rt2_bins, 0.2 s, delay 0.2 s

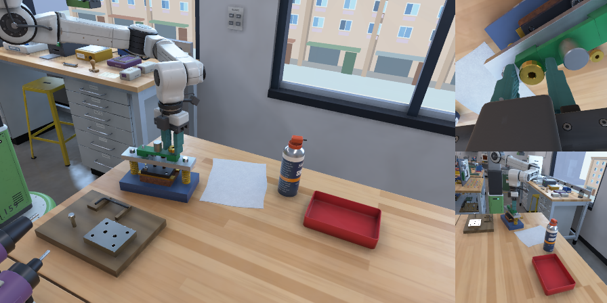R 814 51 158, 0 0 -100, -98 20 0, 35. Base. Camera 1285 -685 667, -31 80 -51, 92 39 4

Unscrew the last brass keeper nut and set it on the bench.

0 128 128 128 128 128 41 192 128 128 128
